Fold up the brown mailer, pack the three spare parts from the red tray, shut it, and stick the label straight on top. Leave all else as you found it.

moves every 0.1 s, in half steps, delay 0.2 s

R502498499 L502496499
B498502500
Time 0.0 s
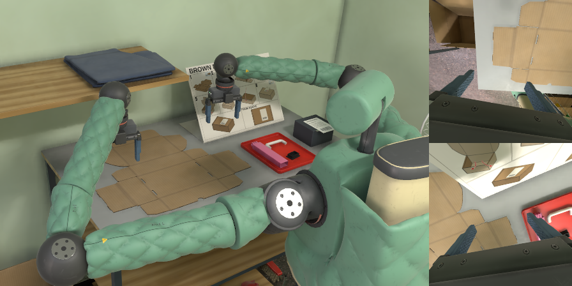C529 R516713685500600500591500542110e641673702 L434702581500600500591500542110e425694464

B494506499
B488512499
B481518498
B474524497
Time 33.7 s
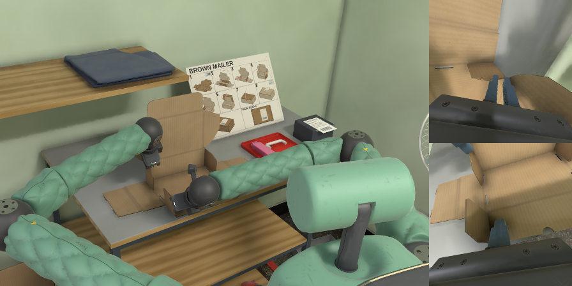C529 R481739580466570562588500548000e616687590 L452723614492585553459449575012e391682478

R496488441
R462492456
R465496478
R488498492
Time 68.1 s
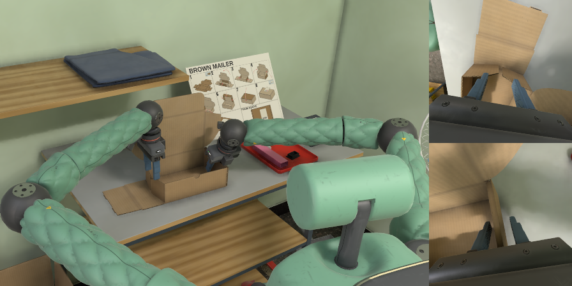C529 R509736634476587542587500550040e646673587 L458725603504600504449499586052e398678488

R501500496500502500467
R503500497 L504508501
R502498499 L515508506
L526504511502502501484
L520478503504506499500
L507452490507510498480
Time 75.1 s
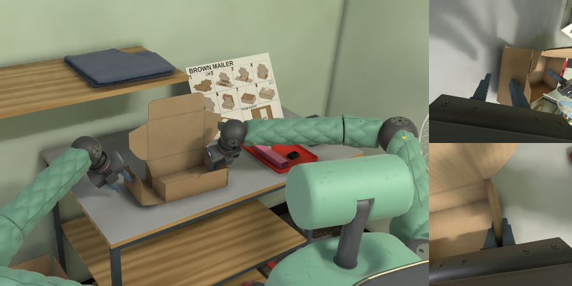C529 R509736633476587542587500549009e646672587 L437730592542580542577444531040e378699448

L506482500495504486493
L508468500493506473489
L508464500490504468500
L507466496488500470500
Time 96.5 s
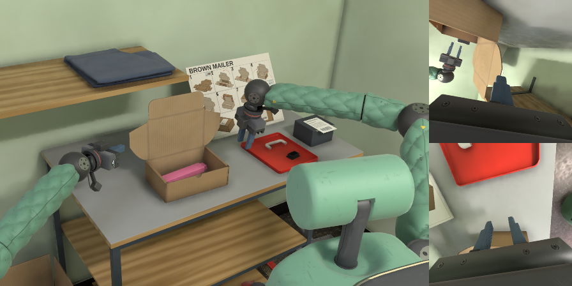C529 R536717646489598515557518420034e656659581 L434702605548517586413500549000e376704436

R567510587493504494500
R566510585493504494500e458518515
R564510584493502494500
R565508587493502494500
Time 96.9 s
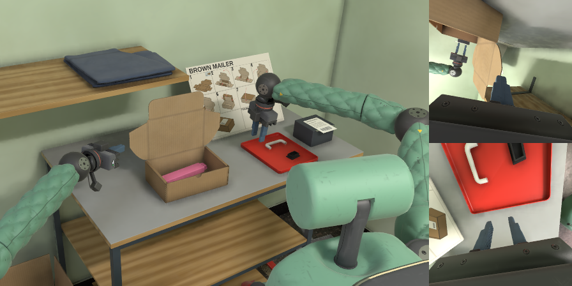C529 R548720663493599509555512418034e655663583 L434702605548517586413500549000e376704436

R564514584493504494500
R555530571495504495500
R545544556495502495500
R526532532
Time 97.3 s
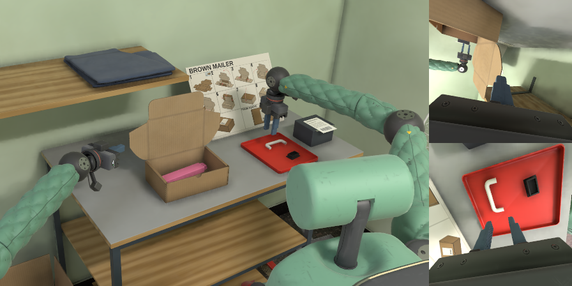C529 R564723684498600502553503416034e647666585 L434702605548517586413500549000e376704436

hold
hold
R501496496
R501504498
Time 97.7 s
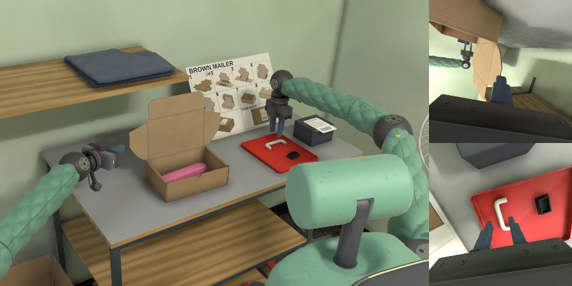C529 R570730693500600500553500415034e642671587 L434702605548517586413500549000e376704436

R500528500500498500500
R500548500500494500500
R502550501
R502534499
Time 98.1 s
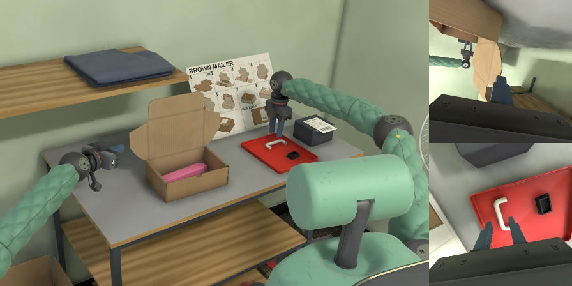C529 R569730692500600500553500415034e642672587 L434702605548517586413500549000e376705436

R503516497
R501504496
hold
R502498499500500500494
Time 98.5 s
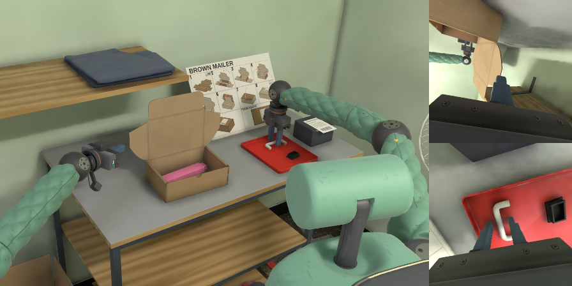C529 R569740693500600500555500416034e642676588 L434702605548517586413500549000e375704435

hold
hold
hold
R501496498500500500494
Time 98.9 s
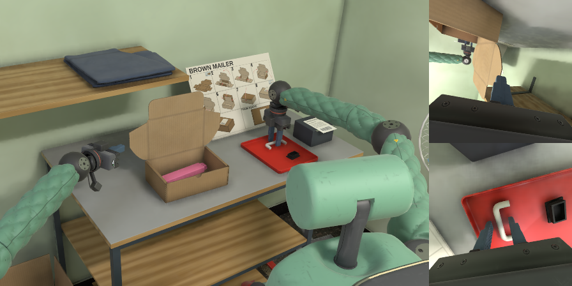C529 R569740693500600500555500416034e642676588 L434702605548517586413500549000e375705436

hold
R502496499500500500494
hold
R503498497502500501494
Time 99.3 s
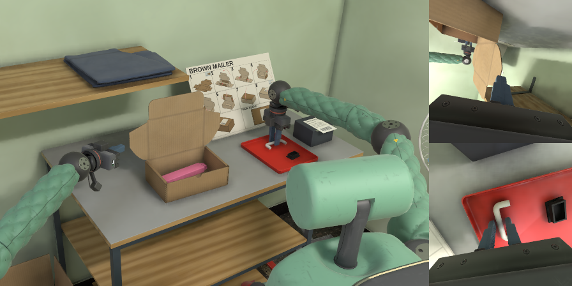C529 R569740693500600500555500416022e642676588 L434702605548517586413500549000e375705436

hold
R502498499500500500497
hold
R501498498500500500497
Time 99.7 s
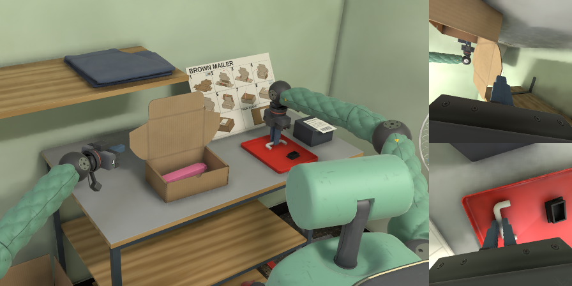C529 R569740692500600501555500417011e642676588 L434702605548517586413500549000e376705436

R502498499500500500497
R502498499499500502497
hold
hold
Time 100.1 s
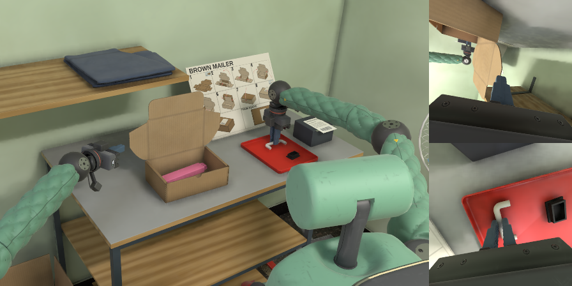C529 R569740693501600500555500416011e642676588 L434702605548517586413500549000e376705436

R503464497
R500430494e473472501
R489408478e480462499
R474416460
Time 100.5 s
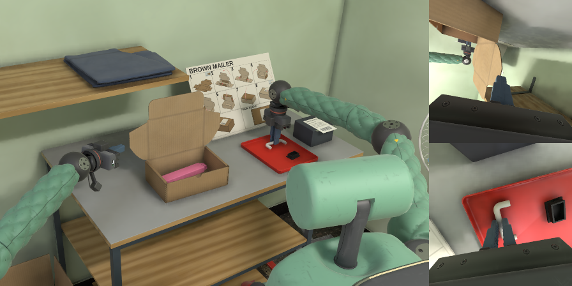C529 R569738693500600500555500417011e642675588 L434702605548517586413500549000e375705436

R460442435500502500500
R448470417
R440482409
R438484408
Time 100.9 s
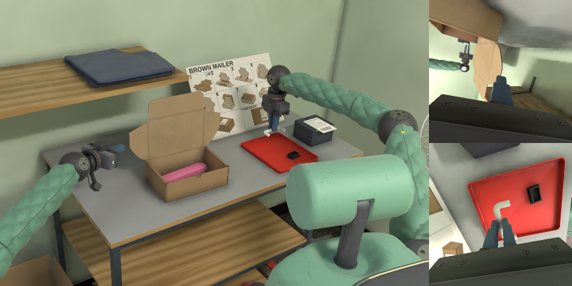C529 R564722685500600500555500416011e645666586 L434702605548517586413500549000e375704435

R439482406e492488500
R441480407500502500500e488484499
R440482409e481488501
R437484406e476492504
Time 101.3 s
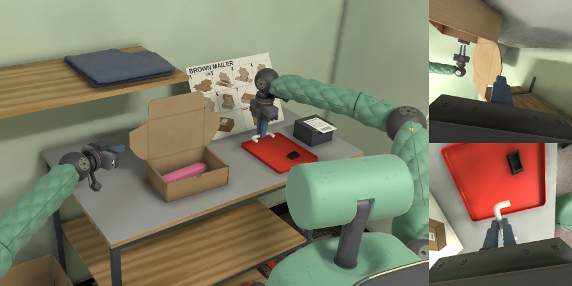C529 R550719665500600501554500416011e649661584 L434702605548517586413500549000e376705436

R435484412498502501500e467492505
R428488416
R421492426
R411494432
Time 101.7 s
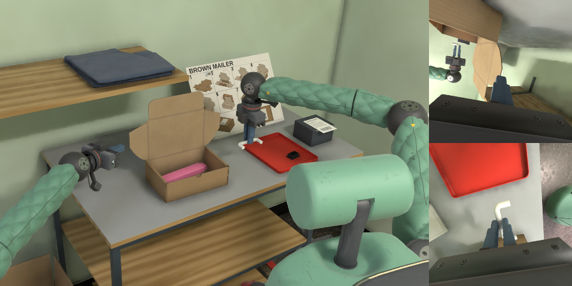C529 R539716648500600501554501416011e648657583 L434702605548517586413500549000e376704436

R408496441500502500500e418496511
R407498445e412496509
R403498444e407500507
R405500445e407506505
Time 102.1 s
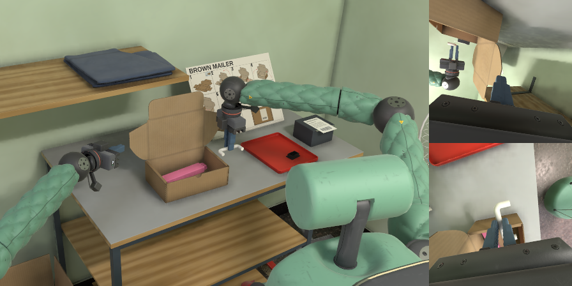C529 R521715633500600500553500415011e636655584 L434702605548517586413500549000e376704436

R403498444499502502500e404506502
R409498448e406508501
R412508449e407512499
R424516454
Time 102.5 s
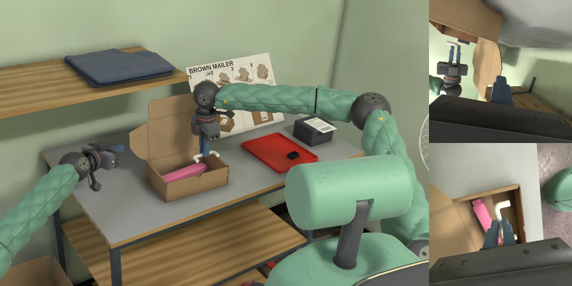C529 R497715620500600500552500414011e619653585 L434702605548517586413500549000e376704436

R454512471
R488500492
hold
hold
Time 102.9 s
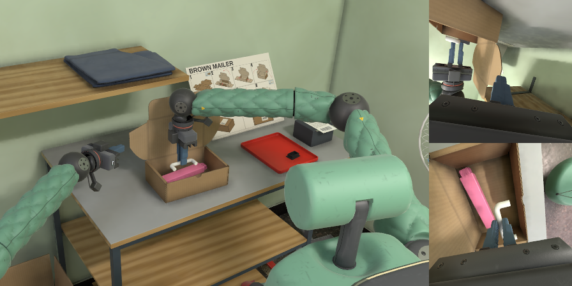C529 R481718611500600500551500414011e605653584 L434702605548517586413500549000e376704436

R504532499
R504568501
R504586501
R502580501
